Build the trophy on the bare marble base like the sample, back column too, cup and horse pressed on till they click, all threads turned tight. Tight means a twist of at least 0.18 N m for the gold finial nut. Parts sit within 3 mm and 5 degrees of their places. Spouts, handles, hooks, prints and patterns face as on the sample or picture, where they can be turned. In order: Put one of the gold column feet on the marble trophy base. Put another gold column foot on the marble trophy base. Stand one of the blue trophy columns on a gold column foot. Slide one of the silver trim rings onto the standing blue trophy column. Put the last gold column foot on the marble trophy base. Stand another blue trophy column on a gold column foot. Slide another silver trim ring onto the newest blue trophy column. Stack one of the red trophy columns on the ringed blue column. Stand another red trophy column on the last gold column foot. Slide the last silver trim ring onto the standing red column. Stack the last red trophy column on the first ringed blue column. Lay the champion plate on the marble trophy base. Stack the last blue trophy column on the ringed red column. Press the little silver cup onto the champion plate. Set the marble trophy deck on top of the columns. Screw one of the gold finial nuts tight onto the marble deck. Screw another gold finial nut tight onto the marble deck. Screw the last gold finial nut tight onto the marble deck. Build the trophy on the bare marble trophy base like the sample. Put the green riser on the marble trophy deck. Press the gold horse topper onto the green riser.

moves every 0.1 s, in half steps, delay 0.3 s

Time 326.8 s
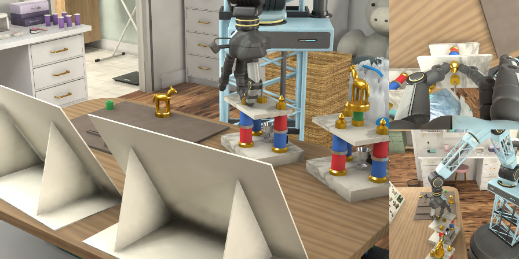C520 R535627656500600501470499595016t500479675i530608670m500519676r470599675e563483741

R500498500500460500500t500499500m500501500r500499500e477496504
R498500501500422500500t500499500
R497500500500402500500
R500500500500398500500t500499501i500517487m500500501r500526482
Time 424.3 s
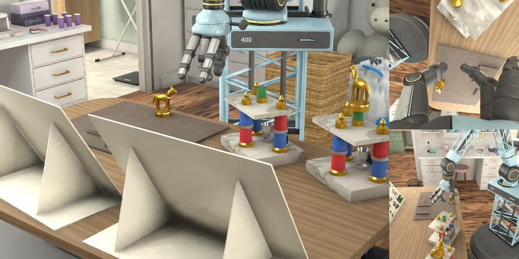C520 R512620695499600499453499412030t500473675i530619662m500526678r470624657e537467772

R421522583503494500500
R424522583501494502500
R427520580501492502500
R430518578503492500500
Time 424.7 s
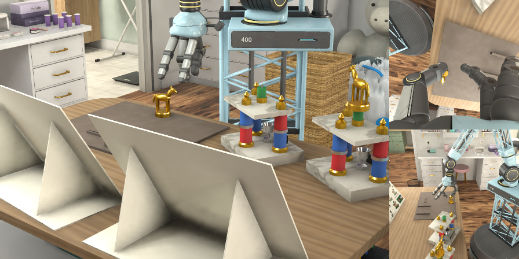C520 R498623710500600500457499409030t500473675i530617664m500526678r470624657e530466780

R441518566503494500500i500506495
R454518551501496502500
R472522532
R485528516i500505496
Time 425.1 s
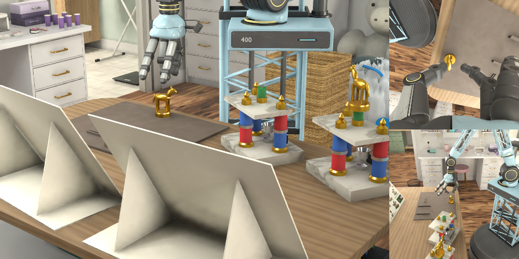C520 R482627727500600500462500407030t500473675i530616665m500526678r470624657e524466784

R492530507i500505496
R497526503i500505496
R501514502i500504496
R500504500
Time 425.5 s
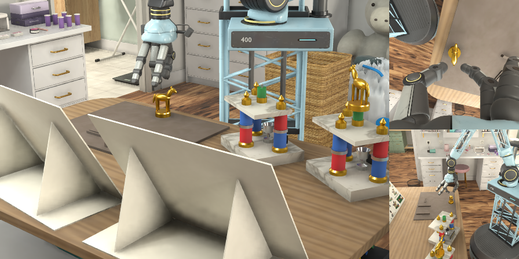C520 R475633734500600500464500407030t500473675i530620661m500526678r470624657e519468785

R500500500500498500500i500503497
hold
R500500500500500500500i500505496
hold
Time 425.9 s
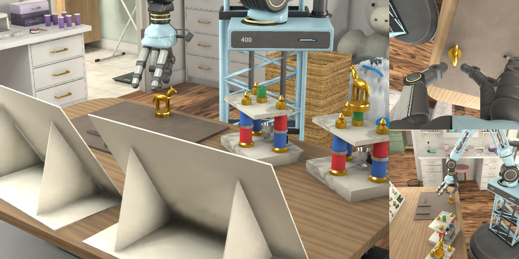C520 R475636735499600501464500407030t500473675i530621660m500526678r470624657e516469783

Ri500502498
hold
hold
R500508497500502500500
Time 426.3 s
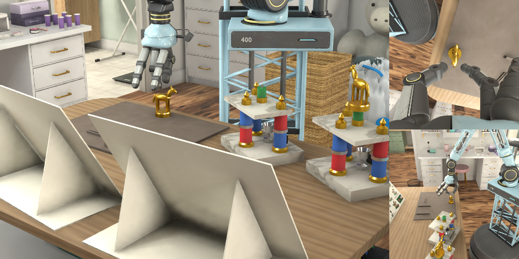C520 R475636735500600501465500406030t500473675i530625657m500526678r470624657e516469783

R499518496500504500500
R499532496499504498500
R500540497500504497500
R500540500
R500534500t500501501m500498500
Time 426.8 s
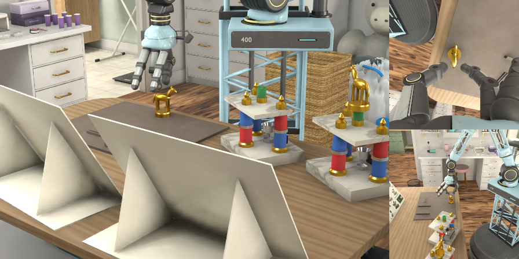C520 R475638734500600501463500407030t500473675i530625657m500526678r470624657e515470782

R501524502t500504501m500495500
R500516500m500494500
Rt500506500m500494500
Rt500506500m500494500
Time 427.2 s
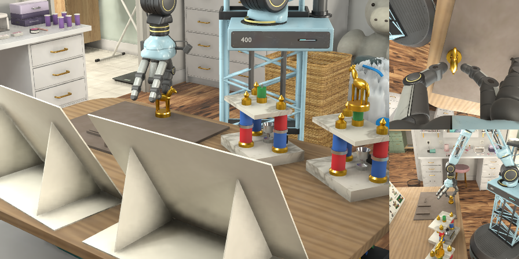C520 R474645734501600501462501408030t500473676i530625657m500525678r470624657e510474777

Rt500506500m500494500
Rt500507497i500499501m500490496r500499501
Rt500520491i500495505m500470485r500494505
Rt500532483i500493506m500453470r500493506
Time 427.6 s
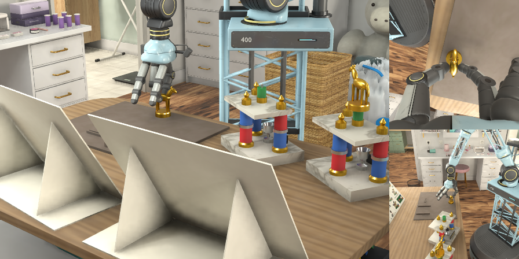C520 R474647734501600501462501408018t500478676i530625657m500519679r470624657e509475775

Rt500535480i500492506m500449465r500492506
Rt500535481i500491507m500449465r500492506
R500494500i500494504r500492506
R500486500i500497502r500492505
